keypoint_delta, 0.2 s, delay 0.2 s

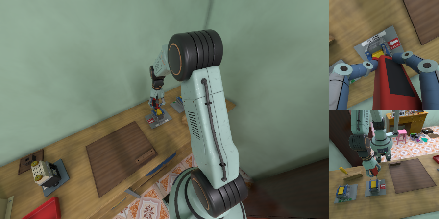R -55 546 555, -7 100 3, -89 -7 45, 36, tips 0 -19 144, 30 7 145, -20 18 145. Base. Camera 768, 0 73 68, 100 0 0

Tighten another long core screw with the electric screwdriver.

R500510500487499506514501492t500520489i463489481m526478481 B500500500
